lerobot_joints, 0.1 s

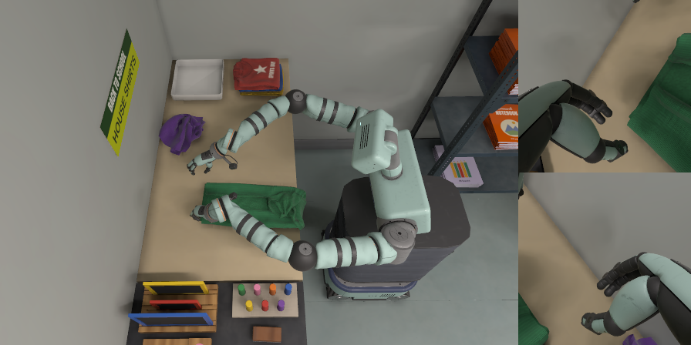R joints 118 46 -90 64 84 -50 59, 799 -98 904, 27 5 -96, 94 21 27, 34, tips 13 16 104, 18 63 105, 3 63 105. L joints 114 40 -82 54 104 -66 41, 770 85 871, 0 0 -100, -95 32 0, 34, tips 13 -16 104, 18 -63 105, 4 -63 105. Torso joints 91. Base. Camera 555 647 2129, 1 -52 -86, -100 0 -1
{"right_j1.pos": 117.6, "right_j2.pos": 45.8, "right_j3.pos": -89.5, "right_j4.pos": 63.6, "right_j5.pos": 84.0, "right_j6.pos": -50.1, "right_j7.pos": 59.0, "right_grip.pos": 42, "right_thumb_x.pos": 12.8, "right_thumb_y.pos": 16.1, "right_thumb_z.pos": 104.2, "right_index_x.pos": 17.8, "right_index_y.pos": 62.6, "right_index_z.pos": 105.2, "right_middle_x.pos": 3.3, "right_middle_y.pos": 63.1, "right_middle_z.pos": 105.1, "left_j1.pos": 114.2, "left_j2.pos": 40.1, "left_j3.pos": -81.6, "left_j4.pos": 53.7, "left_j5.pos": 104.3, "left_j6.pos": -65.9, "left_j7.pos": 41.4, "left_grip.pos": 42, "left_thumb_x.pos": 12.7, "left_thumb_y.pos": -16.1, "left_thumb_z.pos": 104.4, "left_index_x.pos": 17.7, "left_index_y.pos": -62.6, "left_index_z.pos": 105.3, "left_middle_x.pos": 3.6, "left_middle_y.pos": -62.8, "left_middle_z.pos": 105.2, "t1.pos": 91.1, "forward.pos": 0.0, "left.pos": 0.0, "turn_left.pos": 0.0}

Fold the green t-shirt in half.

{"right_j1.pos": 116.7, "right_j2.pos": 45.1, "right_j3.pos": -87.8, "right_j4.pos": 62.0, "right_j5.pos": 95.8, "right_j6.pos": -60.8, "right_j7.pos": 55.7, "right_grip.pos": 42, "right_thumb_x.pos": 12.9, "right_thumb_y.pos": 16.0, "right_thumb_z.pos": 104.2, "right_index_x.pos": 17.8, "right_index_y.pos": 62.0, "right_index_z.pos": 105.2, "right_middle_x.pos": 3.3, "right_middle_y.pos": 63.6, "right_middle_z.pos": 105.2, "left_j1.pos": 114.8, "left_j2.pos": 40.1, "left_j3.pos": -82.9, "left_j4.pos": 53.6, "left_j5.pos": 105.1, "left_j6.pos": -65.1, "left_j7.pos": 41.1, "left_grip.pos": 42, "left_thumb_x.pos": 12.8, "left_thumb_y.pos": -15.9, "left_thumb_z.pos": 104.4, "left_index_x.pos": 17.7, "left_index_y.pos": -62.6, "left_index_z.pos": 105.3, "left_middle_x.pos": 3.6, "left_middle_y.pos": -62.4, "left_middle_z.pos": 105.2, "t1.pos": 91.4, "forward.pos": 0.0, "left.pos": 0.1, "turn_left.pos": 0.0}
